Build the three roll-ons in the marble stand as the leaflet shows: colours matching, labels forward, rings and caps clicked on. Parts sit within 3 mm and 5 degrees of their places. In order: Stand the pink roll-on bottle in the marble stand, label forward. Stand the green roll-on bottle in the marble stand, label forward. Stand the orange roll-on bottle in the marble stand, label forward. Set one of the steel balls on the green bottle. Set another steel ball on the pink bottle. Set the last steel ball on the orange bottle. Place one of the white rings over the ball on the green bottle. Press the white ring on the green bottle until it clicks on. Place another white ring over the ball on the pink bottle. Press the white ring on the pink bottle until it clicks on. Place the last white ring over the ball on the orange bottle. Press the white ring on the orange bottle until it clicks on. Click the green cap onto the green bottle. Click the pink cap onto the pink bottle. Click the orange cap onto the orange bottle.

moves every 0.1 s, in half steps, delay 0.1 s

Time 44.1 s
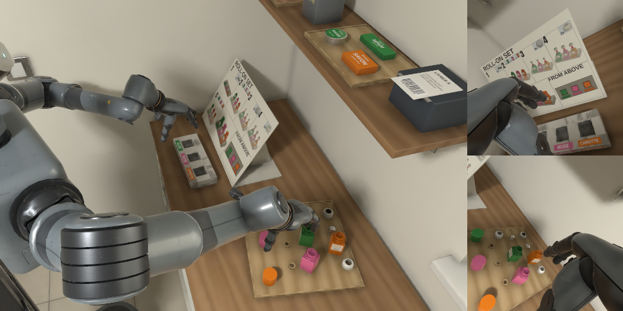C544 R533695382499600500576501565096t517487622i529606624m506607625r482607621e465600308 L459706487501600500424500435096t517513622i529394623m506393625r482393621e356680498

hold
B500500505
B500500518
R499500502 L499500502 B500500536
B500500553
R498498508 L495500504 B500500563
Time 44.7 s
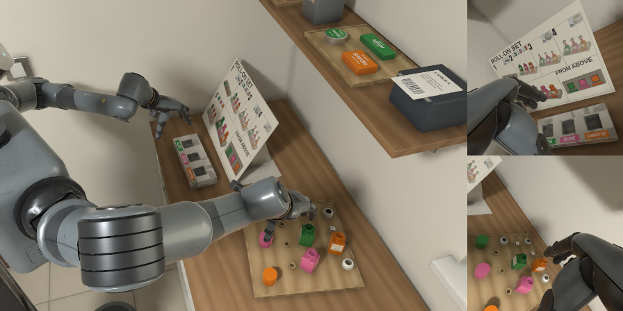C544 R532696396499600500569501572096t517487622i529606624m506607625r482607621e471600316 L449706493500600500431500428096t517513622i529394623m506393625r482393621e345680496

L495500504 B500500567
B500500566
B500500561
B500500550
B500500536
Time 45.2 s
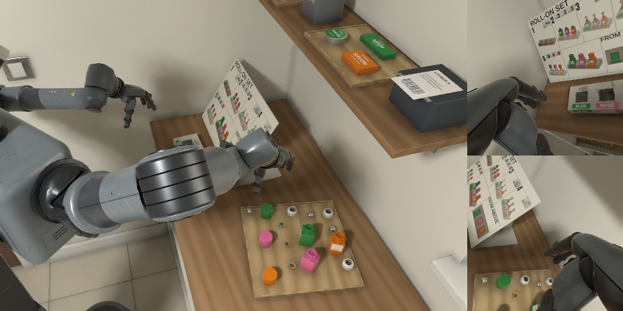C544 R523695432499600499551501586096t517487622i529606623m506607625r482607621e483600340 L420706507501600500449500414096t517513622i529394623m506393625r482393621e318680485

R502500497 L503500499 B500500518
L504500498
R503500495
hold
hold
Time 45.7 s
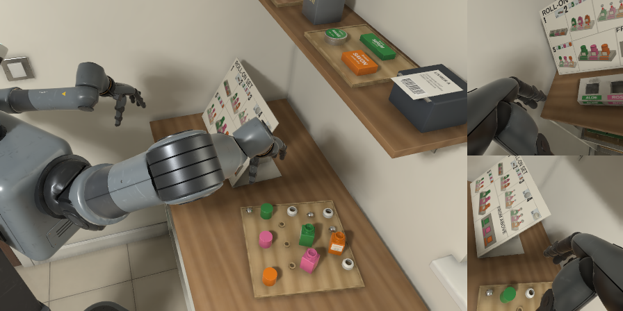C544 R522695436499600499548501588096t517487622i529606623m506607625r482607621e484600343 L416706508501600500452500412096t517513622i529394623m506393625r482393621e315680483

hold
hold
hold
hold
hold
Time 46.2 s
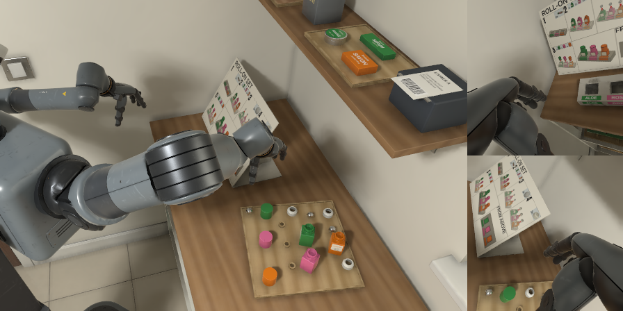C544 R522695436499600499548501588096t517487622i529606623m506607625r482607621e484600343 L416706508501600500452500412096t517513622i529394623m506393625r482393621e315680483

Rr500498500
Rr502475501
Rr505446485
Rr504441460
Rr502461446
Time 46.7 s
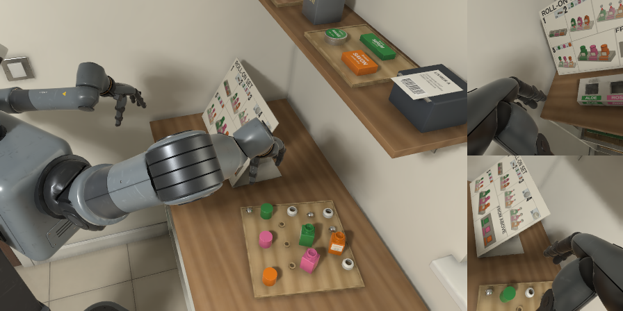C544 R522695436499600499548501588096t517487622i529606623m506607625r487554606e484600343 L416706508501600500452500412096t517513622i529394623m506393625r482393621e315680483

Rr501486465
hold
Rr500500495
hold
R497502501
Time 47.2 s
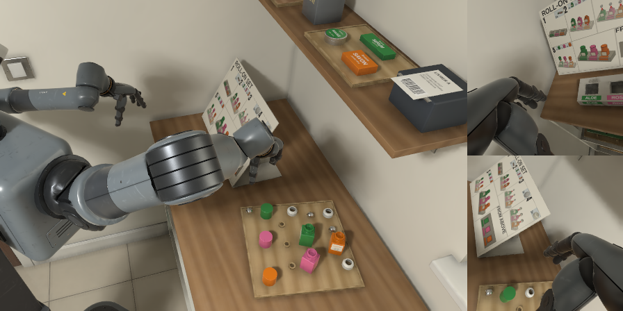C544 R522695436499600499548501588096t517487622i529606623m506607625r487540568e484600343 L416706508501600500452500412096t517513622i529394623m506393625r482393621e315680483

R494506506500498500500
R489510510500494500500
R484516516497492501500
R478520522497490501500e528536496
R475522527500488500500e535550493
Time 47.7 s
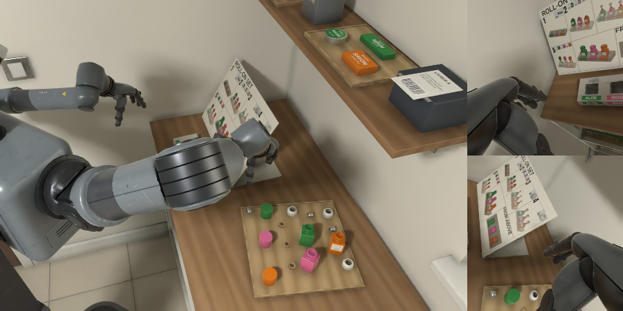C544 R518699440499600498543502590096t517487622i529606623m506607625r487540567e489605343 L416706508501600500452500412096t517513622i529394623m506393625r482393621e315680483

R473520530501488498500e537556492
R470520531501488498500
R472518532503488499500
R475514534505488499500
R479508532507492497500e527590490
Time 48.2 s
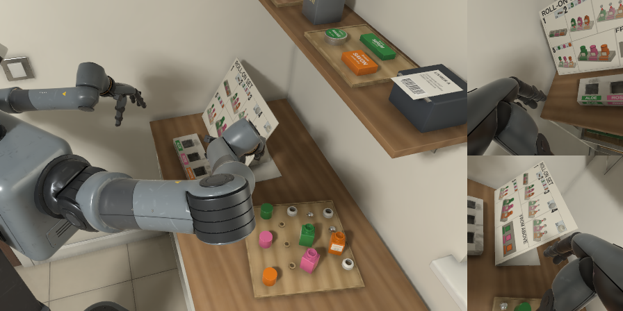C544 R511704448500600500532500595096t517487622i529606623m506607625r487540567e498624340 L416706508501600500452500412096t517513622i529394623m506393625r482393621e315680483

R484504530508496495500e521598492
R493500524508500495500e514604485
R503494518510504495500e505610487
R515494507510508495500e493610484
R524494496508512495500e483612485
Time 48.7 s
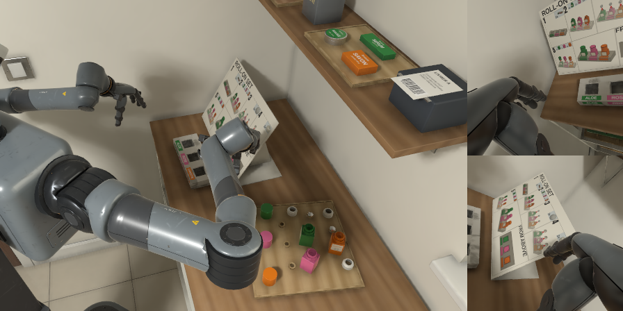C544 R510703454505600508533491594096t517487622i529606623m506607625r487540567e501652337 L416706508501600500452500412096t517513622i529394623m506393625r482393621e315680483

R533498485507518497500e475606487
R540502473505522499500e464602486
R544506461502526501500e458596489
R545512452499528502500e453588493
R543518444498528503500e449582495
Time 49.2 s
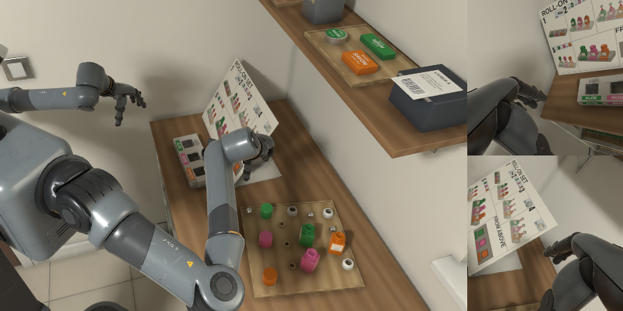C544 R521704446508599510553487584096t517487622i529606623m506607625r487540567e491679334 L416706508501600500452500412096t517513622i529394623m506393625r482393621e315680483

R540524438495528504500e448574494
R535528434494528506500e448562497
R527530435494526506500e450552498
R520528440491522507500e456542499
R515526444491520507500e461534502
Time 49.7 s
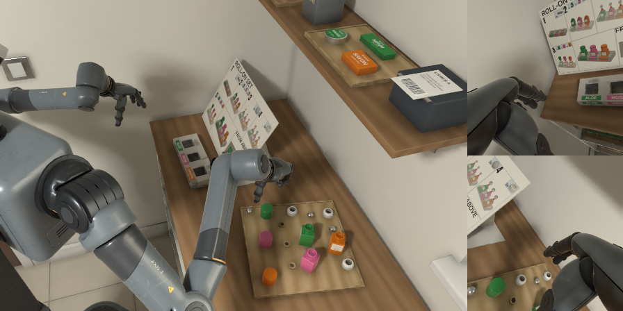C544 R530712428503600504572495569096t517487622i529606623m506607625r487540567e477696332 L416706508501600500452500412096t517513622i529394623m506393625r482393621e315680483

R511522455494516506500e467526501
R506518466495512504500e477518500
R503512479496508502500e486510501
R502506489e493506500
hold
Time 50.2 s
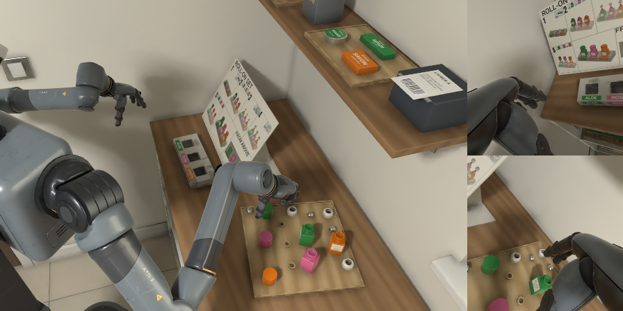C544 R532716420500600500579500561096t517487622i529606623m506607625r487540567e470701332 L416706508501600500452500412096t517513622i529394623m506393625r482393621e315680483

hold
hold
R512508491500516500500t500505502i499495501m500494500 L468500523500490500500
R527518481500534500500t500511502i499489501m500489500 L434500544500480500500
R535524477500546500500t500511502i499489501m500488500 L420500552500478500500
R537526473500552500500t500511500i499488500m500488500 L421500553500478500500
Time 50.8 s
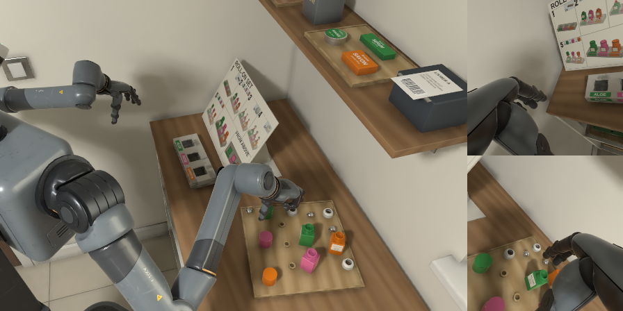C544 R536719417500600500588500548087t517494624i528597625m506599625r487540567e470703335 L407706514501600500460500408096t517513622i529394623m506393625r482393621e307678480

R540526473500554500500t500510500i499488500m500488500 L423500554500476500500
R542528474500556500500t500510500i499489500m500488500 L428500550500478500500e456474483
R542528474500556500500t500505500i500496500m500495500 L456500530502486501500
R540528473500556500500t500504500i500497500m500496500
R540528473500554500500t500503500
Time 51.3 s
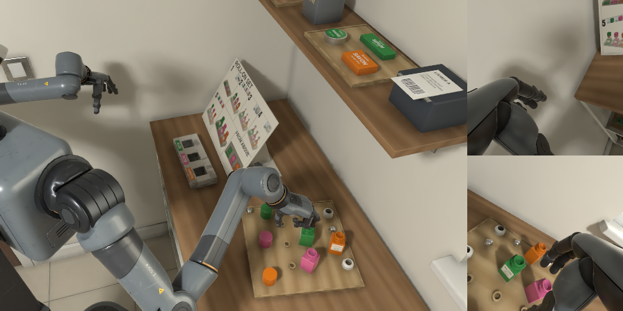C544 R547726410500600500600501497060t517508624i527584625m506584625r487540567e470707344 L391706526501600501476501403096t517513622i529394623m506393625r482393621e298674476

R540530473498554499500t500503500e512506538
R540530473498556499500i500499500m500498500e516502540
R539532474500554500500t500509499i500495499m500495499r500500498
R533534480500540500500t500501500i500499500m500499500r500500499
R525532485498524499500i500501500m500501500
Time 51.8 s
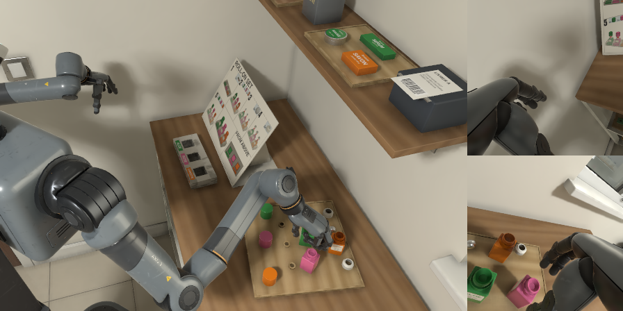C544 R557734403500600501586501449049t517514624i527579624m506580624r487540566e473708355 L391706526501600501476501403096t517513622i529394623m506393625r482393621e298674477

R513518489498512499500r500500501
Rm500502500 L498500499
hold
hold
R500526500
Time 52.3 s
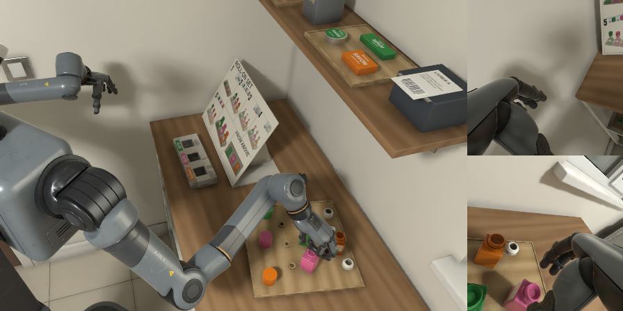C544 R560738401500600500582500442054t517512624i527582625m506582624r487540567e474708356 L391706526501600501476501403096t517513622i529394623m506393625r482393621e298674477

R498552499
R498558499500502500500
R498552499
R498540499
R498528499
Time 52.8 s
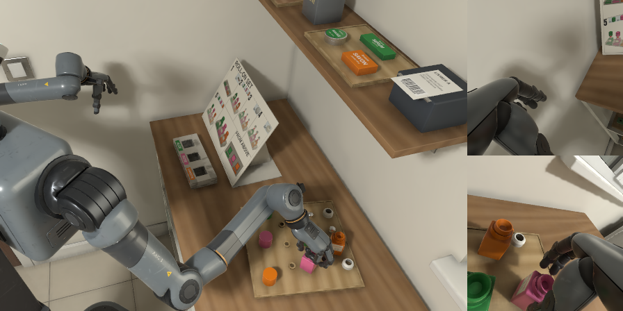C544 R560750401500600500581500442054t517512624i527582625m506582624r487540567e471710357 L391706526501600501476501403096t517513622i529394623m506393625r482393621e298674476

R500514500
hold
R500500500
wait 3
Rt500505500i500495500m500495500
hold
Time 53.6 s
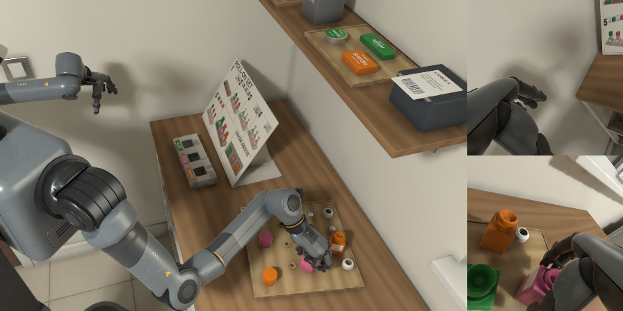C544 R560753401500600500581500442054t517512624i527581625m506582624r487540567e470710357 L391706526501600501476501403096t517513622i529394623m506393625r482393621e298674476

Ri500495500m500495500
Rt500504500i500495500m500495500
Rt500504500i500495500m500495500
Rt500504500i500495500m500495500
Rt500504500i500495500m500495500
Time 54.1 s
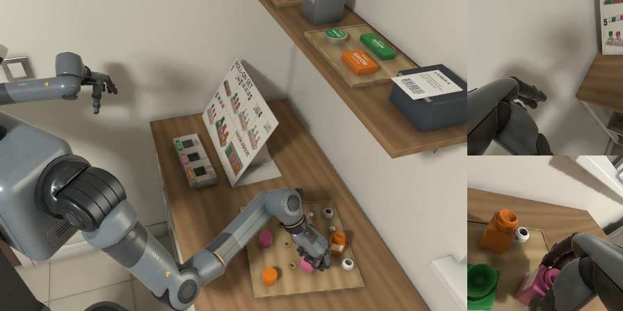C544 R560753401500600500581500442039t517518624i526573625m506574624r487540567e470710357 L391706526501600501476501403096t517513622i529394623m506393625r482393621e298674476

Rt500500499i500499500m500499500
Rt500509498i500496499m500497499r500500499
Rt501519496i499493498m500493498r500500497
Rt502525494i499489497m500490496
Rr500500497
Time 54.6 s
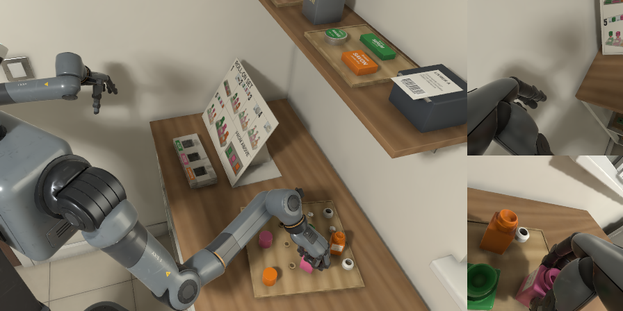C544 R560753401500600500581500442034t517521623i526572624m506572624r487540564e470710357 L391706526501600501476501403096t517513622i529394623m506393625r482393621e298674476

R499480502t502523494i499488497m500488496r500500497
R495448504r500500497e510494495
R483426520500488500500r500500497e507494488
R461426546500466500500e499496483
R441442567500452500500r500501497e491500480
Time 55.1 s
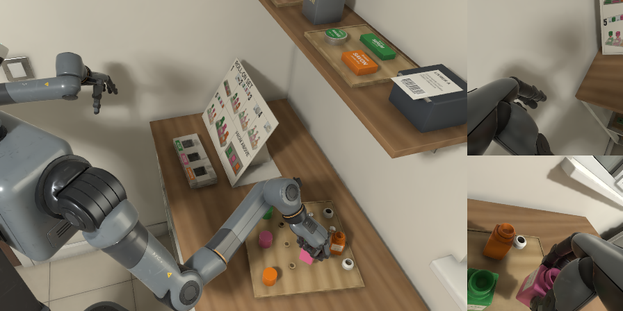C544 R555740406500600500587500452034t517521623i526571624m506571624r487540560e471709354 L391706526501600501476501403096t517513622i529394623m506393625r482393621e298674477

R431466580500444500500e489504484
R424486587500442500500e488504486
R426498588500442500500r500501498e491502488
R426504588500440500500e496500491
R427506587501438503500
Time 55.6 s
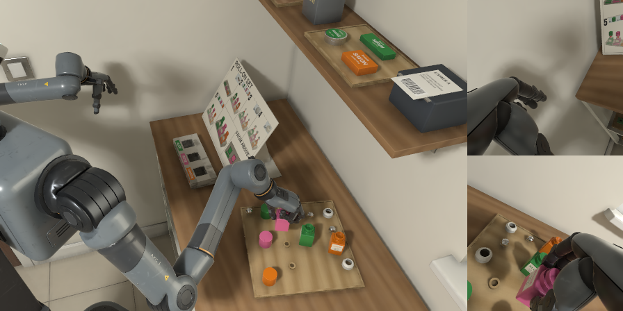C544 R536736429501600500600499503034t516521623i526571624m506571624r487542557e469710351 L391706526501600501476501403096t517513622i529394623m506393625r482393621e298674477

R424506587501438503500
R427504587500440500500
R427504587500438500500
R428504585502438501500
R429504588502440501500e524490522
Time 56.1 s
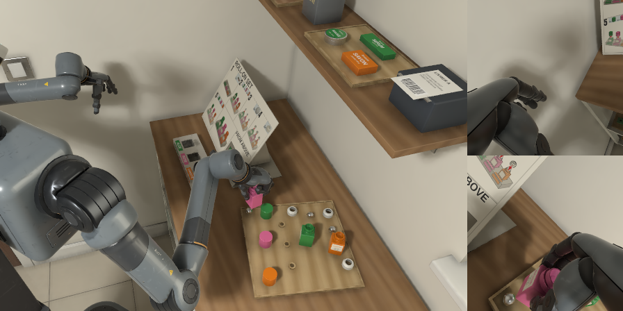C544 R515737452500600499581500558034t516521623i526571624m506571624r487542556e471709354 L391706526501600501476501403096t517513622i529394623m506393625r482393621e298674477

R430504586502440501500
R430504586502440501500t503523495r500501500
R429504588502438501500
R427504587500438500500
R427504587500440500500
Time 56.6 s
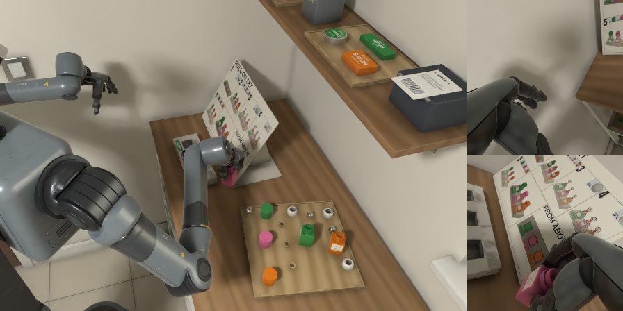C544 R495738476500600499536500593034t517521624i526571624m506571624r486543556e478706365 L391706526501600501476501403096t517513622i529394623m506393625r482393621e298674477

R428504590502440501500
R427504591502440501500
R427504591502442501500
R427506591502444501500
R433510581502450501500
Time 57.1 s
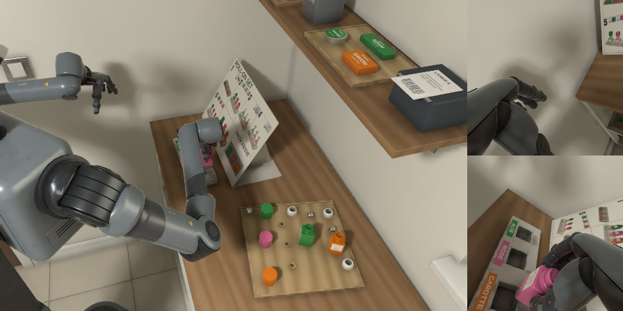C544 R475740500500600500482500598034t517521624i526571624m506571624r486543556e482700388 L391706526501600501476501403096t517513622i529394623m506393625r482393621e298674477

R448516564500464500500
R465516542500480500500
R487506518 L501498498
hold
hold
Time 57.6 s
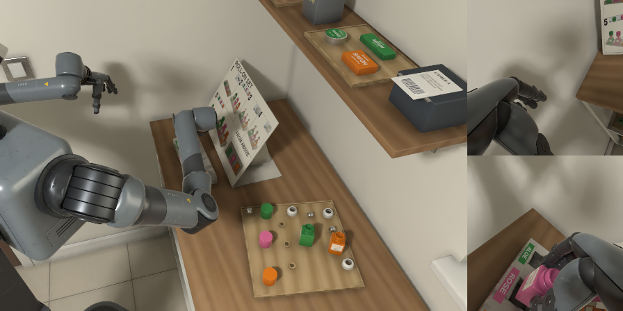C544 R467743509500600500464501593034t517521624i526571624m506571624r486543556e479697399 L391706526501600501476501403096t517513622i529394623m506393625r482393621e298674477

hold
R497516501502498501500
R493532500
R493534500500498500500
R497528501
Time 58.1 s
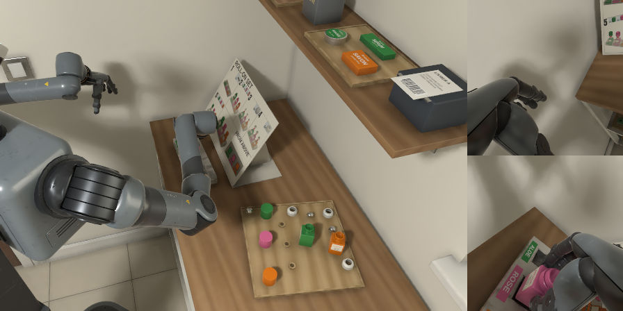C544 R466748509500600500463500593034t517521624i526571624m506571624r486543556e478698399 L391706526501600501476501403096t517513622i529394623m506393625r482393621e298674477

R501524498
R501524498
R500516500
hold
hold
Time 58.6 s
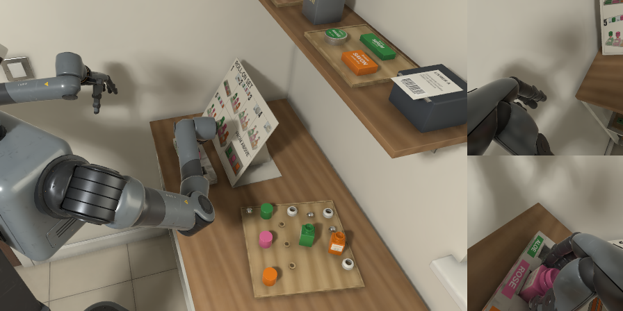C544 R466753509500600500463500593034t517521624i526571624m506571624r486543556e477699399 L391706526501600501476501403096t517513622i529394623m506393625r482393621e298674477

hold
Rt502512498i500494499m500495499
Rt499500500i500499500m500499500
Rt500499500i500501500m500501500
Rt500499500i500502500m500502500
Rt500499500i500502500m500502500
Rt500498500i500503500m500503500
Rt500492500i501508500m500508500r500499504
R500500500i501508500r500497506
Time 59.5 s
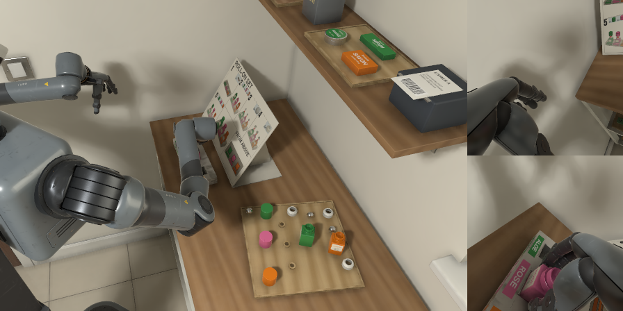C544 R466753509500600500463500593041t517517624i526575624m506575624r486543557e477699399 L391706526501600501476501403096t517513622i529394623m506393625r482393621e298674477

Rt500495500r500497507
Rm500502500r500499505
Rr500500504
hold
Rr500500502
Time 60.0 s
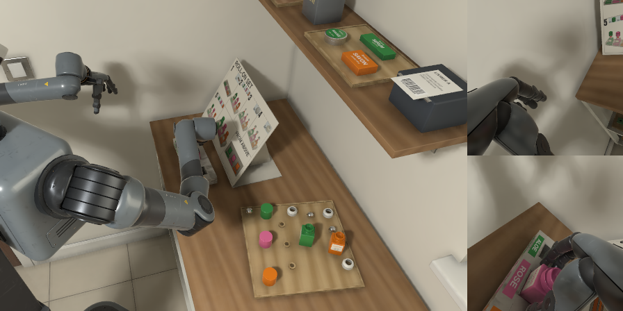C544 R466753509500600500463500593055t517511624i527582624m506582624r487540566e477699399 L391706526501600501476501403096t517513622i529394623m506393625r482393621e298674477

hold
R501482498
R501448498
R514426488500502500500
R533422468499504502500
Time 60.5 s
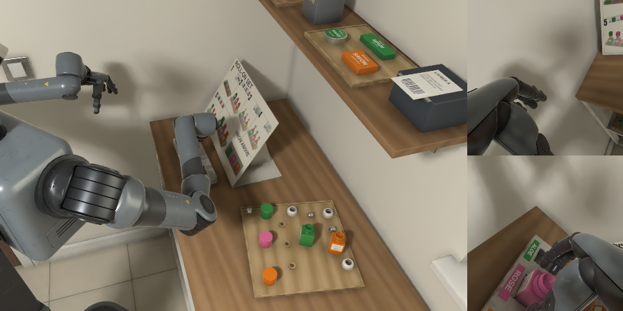C544 R467744508500600500464500593055t517511624i527582624m506582624r487540567e480698398 L391706526501600501476501403096t517513622i529394623m506393625r482393621e298674477

R551438449499506502500
R568458438500510500500
R574478430500512500500
R575490429499512502500
R574498430497514501500
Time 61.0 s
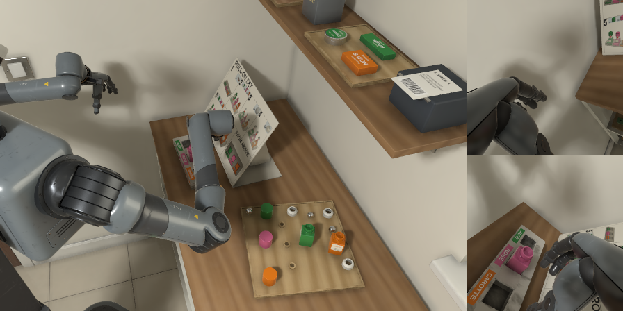C544 R485734492500600501472499596055t517511624i527582624m506582624r487540567e488696381 L391706526501600501476501403096t517513622i529394623m506393625r482393621e298674477

R574502430498514499500
R577502430500514500500
R577502430500514500500
R577502430500516500500
R574500430500516500500
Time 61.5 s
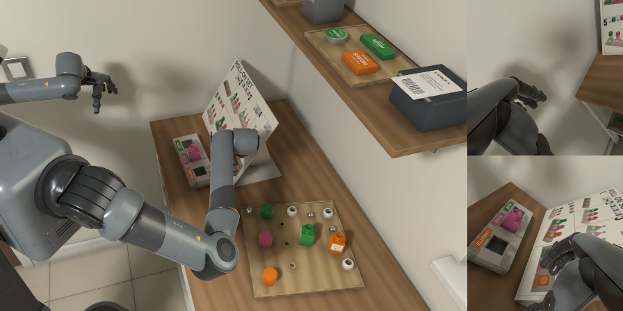C544 R506734473500600501486499599055t517511624i527582624m506582624r487540567e492693362 L391706526501600501476501403096t517513622i529394623m506393625r482393621e298674477

R575502429498516499500
R575502429498514499500
R575502429500514500500
R574502430499516502500
R577502430499516502500
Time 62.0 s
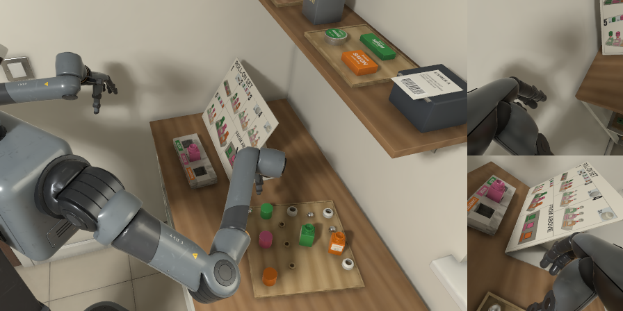C544 R526734453500600500501500600055t517511624i527582624m506582624r487540567e492689348 L391706526501600501476501403096t517513622i529394623m506393625r482393621e298674477

R577500430500514500500
R575502429498514499500
R574502430498514499500
R574504430500512500500
R574506430500510500500
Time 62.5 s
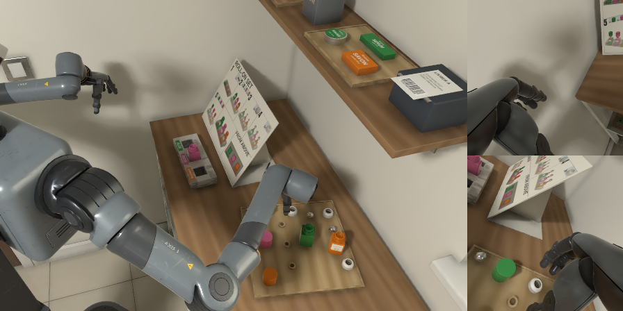C544 R547735434499600500513500599055t517511624i527582624m506582624r487540567e491684340 L391706526501600501476501403096t517513622i529394623m506393625r482393621e298674477

R569512436500510500500
R557516448
R538514464498504499500
R518506485
hold
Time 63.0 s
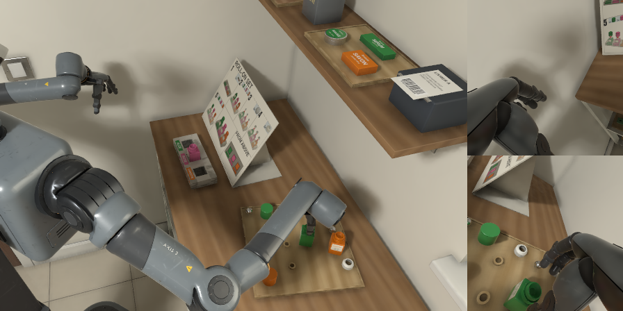C544 R560738422499600500519500598055t517511624i527582624m506582624r487540567e492683340 L391706526501600501476501403096t517513622i529394623m506393625r482393621e298674477

hold
hold
R499526502500502500500
R499550502 L500500500
R499556502
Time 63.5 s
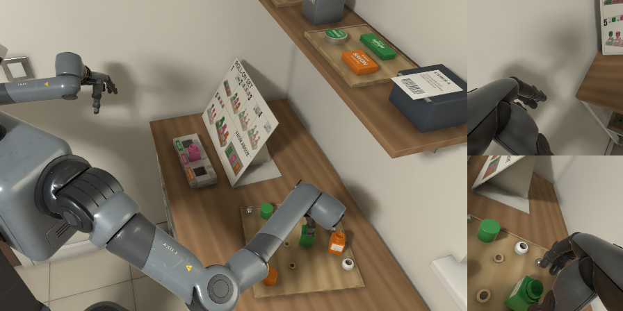C544 R560743422500600500520500598055t517511624i527582624m506582624r487540567e491685341 L391706526501600501476501403096t517513622i529394623m506393625r482393621e298674477

R499550502
R499538502
R500526500
R498514499
hold
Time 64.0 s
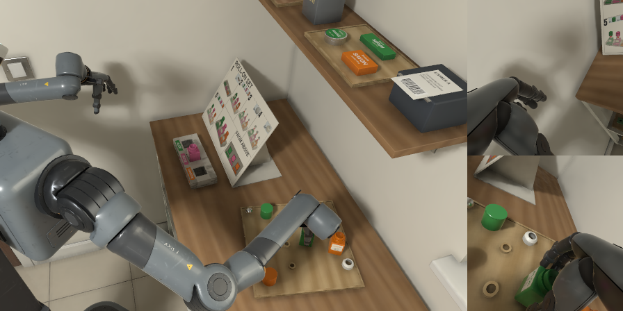C544 R560753423500600500520500598055t517511624i527582624m506582624r487540567e490689344 L391706526501600501476501403096t517513622i529394623m506393625r482393621e298674477

R500500500
hold
Rt500502499i500497500m500497500
Rt500504500i500495500m500495500
Rt500505500m500495500
Rt500505500i500495500m500495500
Rt500504500i500496500m500495500
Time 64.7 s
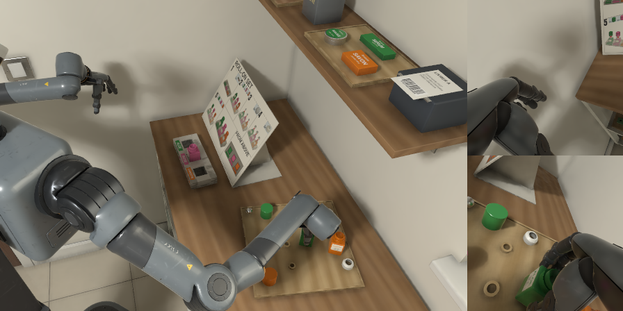C544 R560753423500600500520500598046t517515624i526578624m506577624r487540567e490689344 L391706526501600501476501403096t517513622i529394623m506393625r482393621e298674477

Rt500504500i500496500m500495500
Rt500504500i500496500m500495500
Rt500504500i500496500m500501500
Rt500499500i500496500m500501500
Rt500505499i500499500m500497499
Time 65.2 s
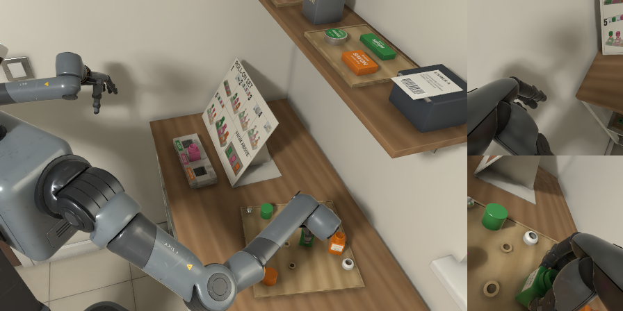C544 R560753423500600500520500598038t517519624i526573625m506573625r487540567e490689344 L391706526501600501476501403096t517513622i529394623m506393625r482393621e298674477

Rt501514497i500495499m500492498r500500498
Rt502523495i499491498m500488497r500500497
R497494501t502523494i499489497
R492466505t502523494i499488497m500488496r500500497
R483438513t502523494m500487496r500500497
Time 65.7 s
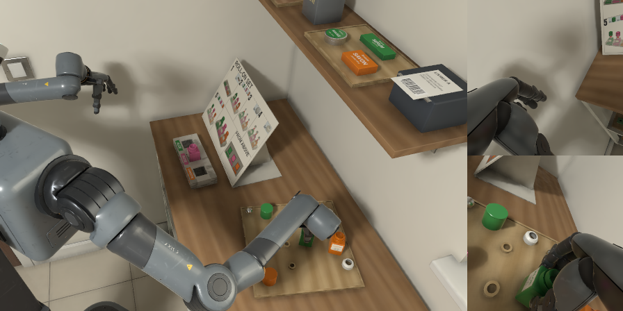C544 R559752423499600500520500598034t517521623i526572624m506571625r487540564e490688342 L391706526501600501476501403096t517513622i529394623m506393625r482393621e298674477

R460434532500498500500
R435448550500494500500r500500497
R421462562500492500500
R417474564500490500500
R416482566500490500500m500488496r500501498
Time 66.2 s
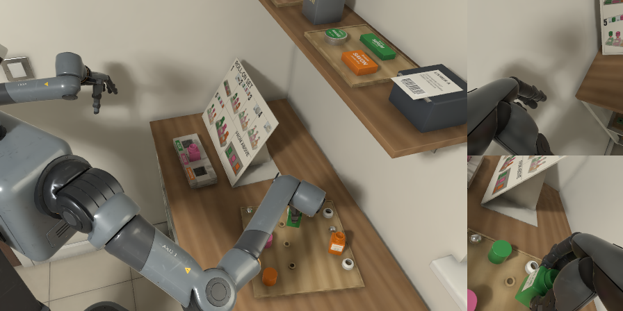C544 R544738434500600500515500599034t517521623i526571624m506571625r487540560e490686340 L391706526501600501476501403096t517513622i529394623m506393625r482393621e298674477

R416484566502490501500
R416484566502488501500
R417484564500488500500r500501498
R418484567500488500500
R421486569502488501500
